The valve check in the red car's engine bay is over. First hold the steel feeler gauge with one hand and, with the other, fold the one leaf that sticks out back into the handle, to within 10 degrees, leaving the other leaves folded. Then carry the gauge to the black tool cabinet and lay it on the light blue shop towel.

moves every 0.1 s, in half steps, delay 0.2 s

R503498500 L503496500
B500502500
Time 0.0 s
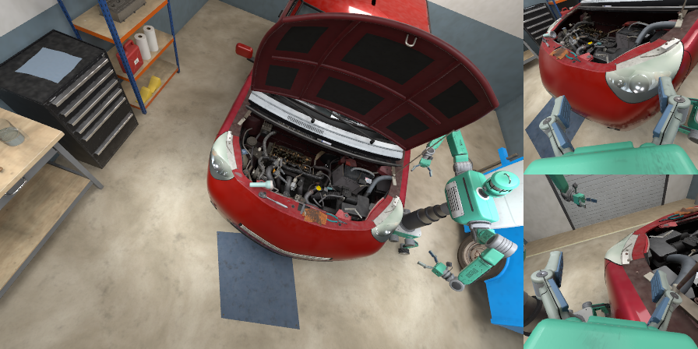C560 R900843471456523413423540549116e982807574 L849849308451536579584497554116e901765314

B501508499
R503496500 L501498498 B502515498
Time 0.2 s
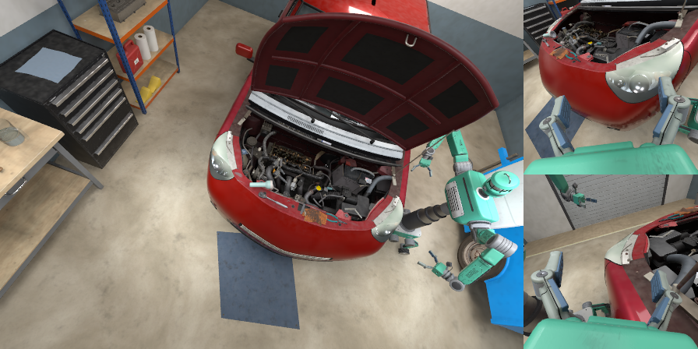C560 R900843471456523413423540549116e982807574 L849849308451536579584497554116e901765314

B502523497
B502531496
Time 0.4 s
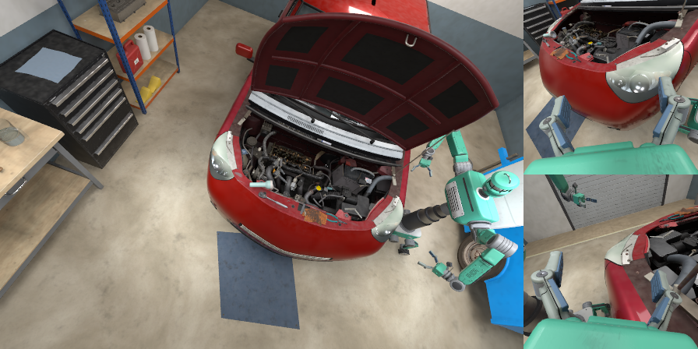C560 R899843470456523413423540549116e982807573 L848848308451536579584497554116e901765312

B503538495
B505543494
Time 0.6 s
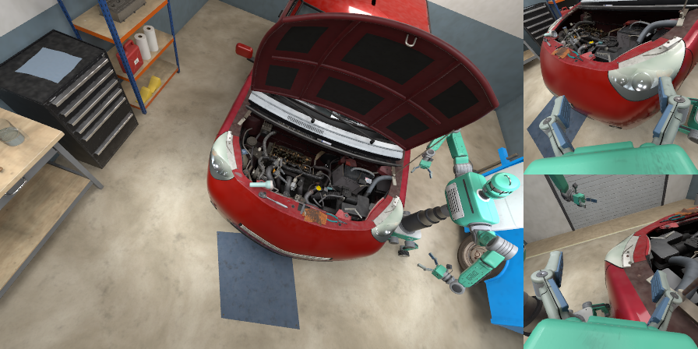C560 R898843465456523413423540550116e981807568 L846848303451536579585497553116e899765308

B505549493
B505554492
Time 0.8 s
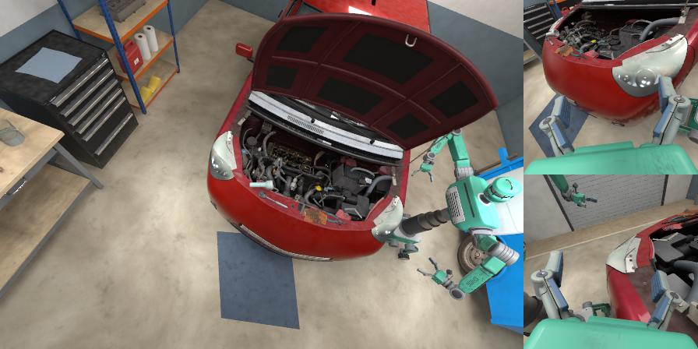C560 R896843457455523414423540550116e980807560 L843849295452536580585497553116e896765300

B506558491
B506562491
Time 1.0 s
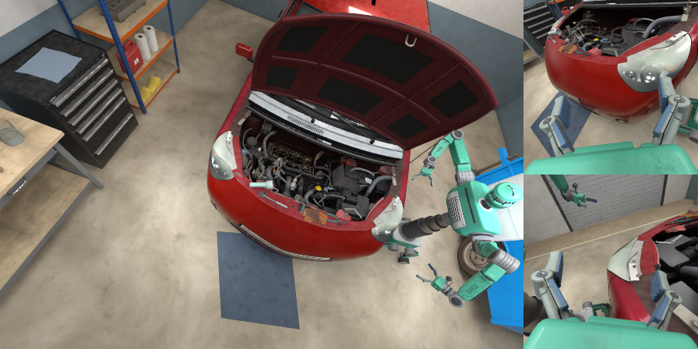C560 R893843447454523414424540551116e978807550 L838849285453536581586497552116e892765291

B506566491
B507568491
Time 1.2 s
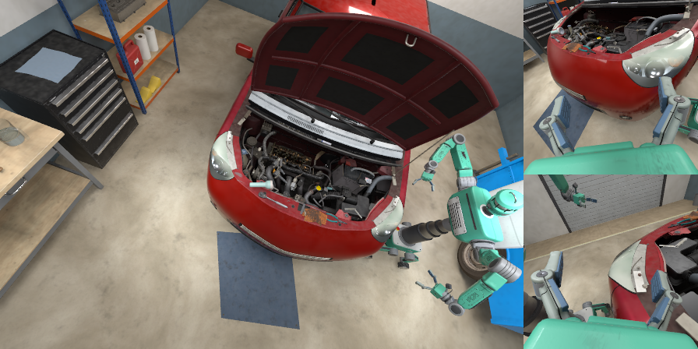C560 R890843435453523415425540552116e977807538 L833849275454536581586497550116e886765280

B507570491
B507571490
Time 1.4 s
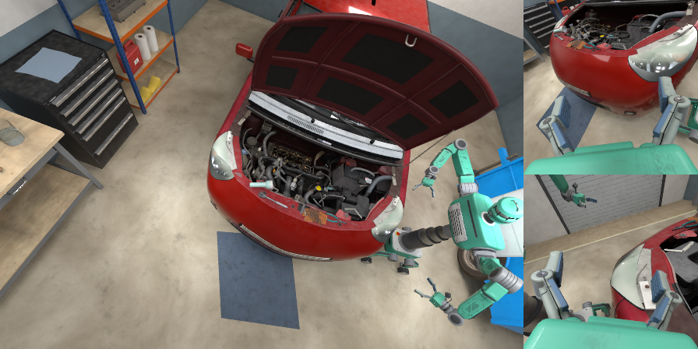C560 R886843422452523415426540553116e974807524 L827849263455536582587497549116e881765268

B507570490
B507569490
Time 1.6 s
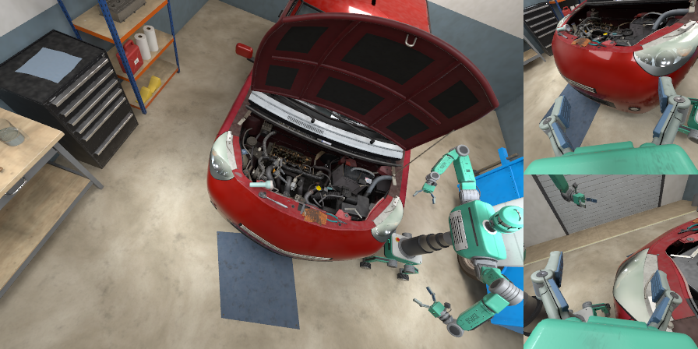C560 R882843408451523416426540554116e972807509 L820849250456536582588497548116e874765254

B507567491
B507564491
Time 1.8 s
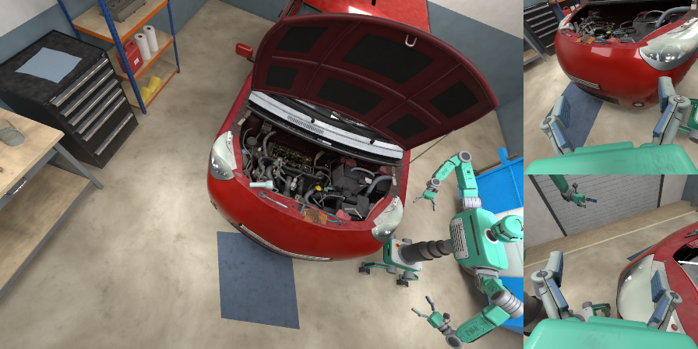C560 R877843395449523417427540556116e969807494 L813849237458536583588497547116e867765241

B506561492
B505557492
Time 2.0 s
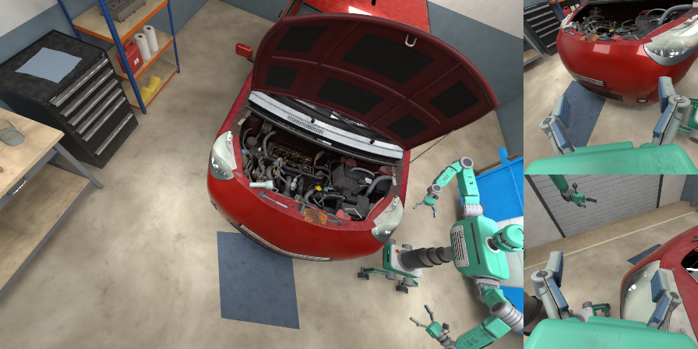C560 R872843382448523418428540557116e966807480 L806849225459536584589497545116e861765228

B505552493
B505547494
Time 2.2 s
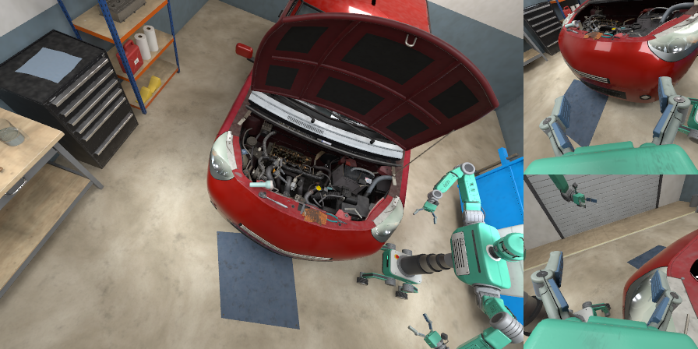C560 R868843370447523418429540558116e963807467 L800849214460536584590497544116e854765217

B504541494
B503534495
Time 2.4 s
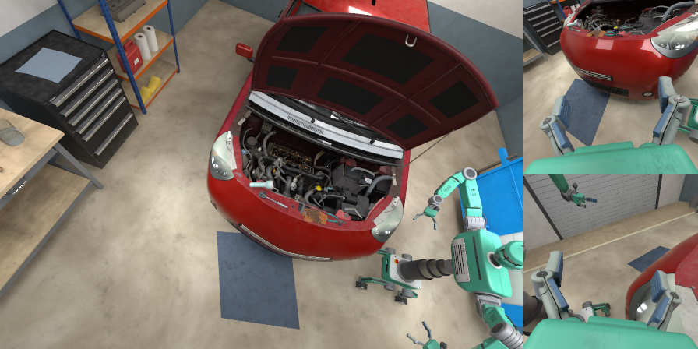C560 R866843363446523419429540558116e960807456 L796849207461536585590497543116e849765207

B502527496
B502519497
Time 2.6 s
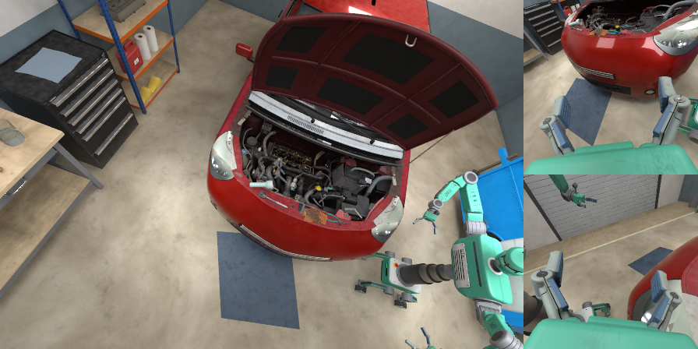C560 R862843353446523419430540559116e958807447 L790849199462536585591497542116e844764200

B501512498
hold
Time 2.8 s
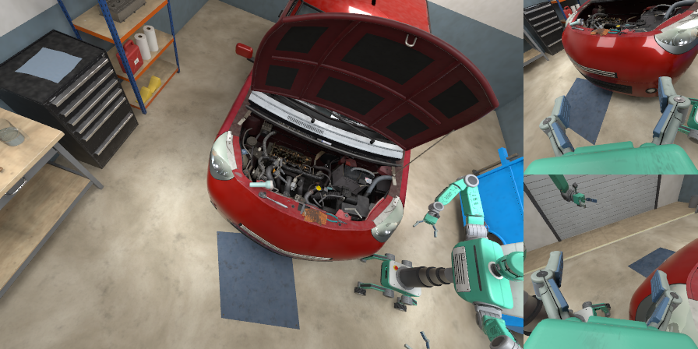C560 R860843348445523420430540559116e957808441 L788849195462536585591497542116e841764195

hold
hold
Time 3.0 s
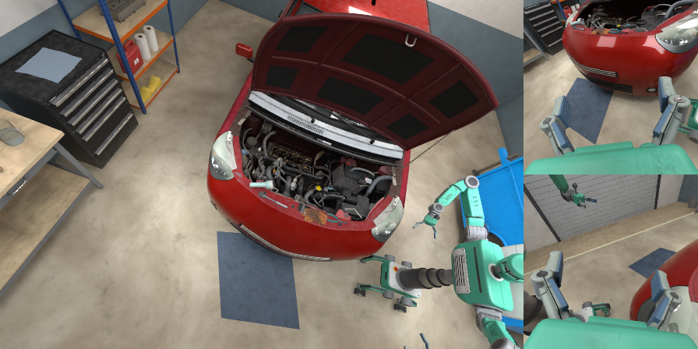C560 R859843347445523420430540560116e956808439 L786849193462536585591497542116e840764192

hold
hold
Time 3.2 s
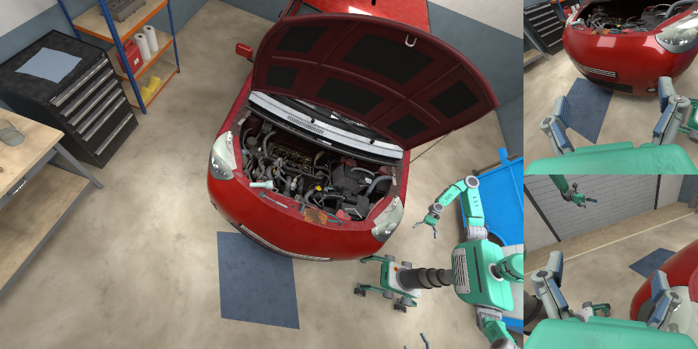C560 R860843348445523420430540559116e957808439 L787849194462536585591497542116e840764192

hold
R481508513505504497493 L502500523498502499491
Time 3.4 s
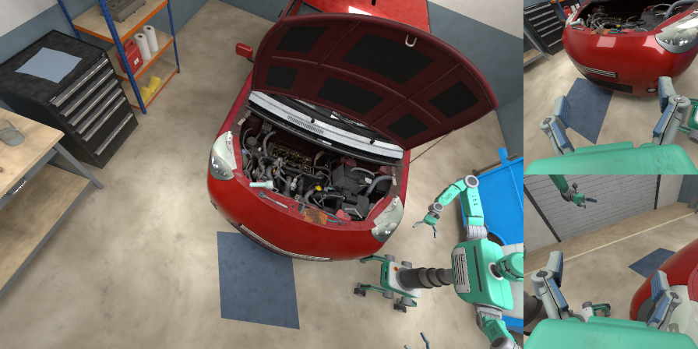C560 R860843348445523420430540559116e956807439 L787849194462536585591497542116e840764192

R459520534511510493483 L506500553496502499478
R440530552516514490500 L504502578494502501500e501484555
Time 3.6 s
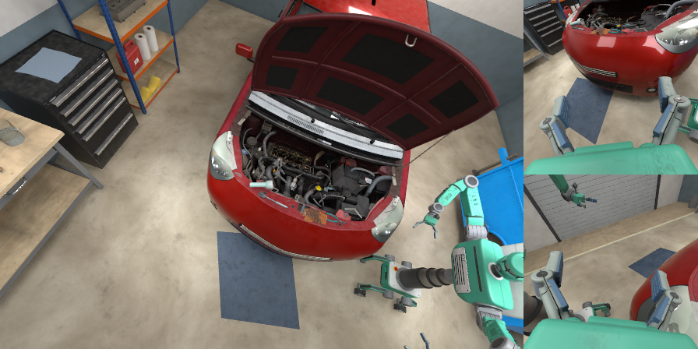C560 R859844348445524420431540560116e956807438 L787849194462536585591497542116e840765192

R431538560519518487474 L507502590493504499466e500486567
R425540563520518488500 L507504596491506498500e503486572
